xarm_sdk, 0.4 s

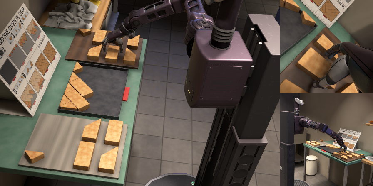R 360 -527 849, 0 1 -100, 98 -18 0, 67, tips 13 -1 105, 20 79 105, 6 79 105, -8 34 56, -18 32 50. Base. Camera 424 962 1876, -11 -75 -65, -99 7 8
arm.set_servo_cartesian([360.3, -527.1, 848.6, 180.0, -0.4, 79.9])
arm.set_gripper_position(707)
arm.move_thumb(12.6, -0.8, 104.7)
arm.move_index(20.2, 78.7, 105.4)
arm.move_middle(5.5, 78.9, 105.5)
arm.move_ring(-7.9, 33.9, 55.6)
arm.move_little(-17.8, 32.5, 50.3)
base.move(0.0, 0.0, 0.0)

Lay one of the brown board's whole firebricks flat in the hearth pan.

arm.set_servo_cartesian([360.8, -526.7, 837.0, 179.8, -0.4, 79.9])
arm.set_gripper_position(384)
arm.move_thumb(12.7, 14.0, 104.8)
arm.move_index(20.2, 71.8, 105.5)
arm.move_middle(5.5, 72.1, 105.5)
arm.move_ring(-8.0, 33.1, 54.9)
arm.move_little(-17.5, 32.5, 49.6)
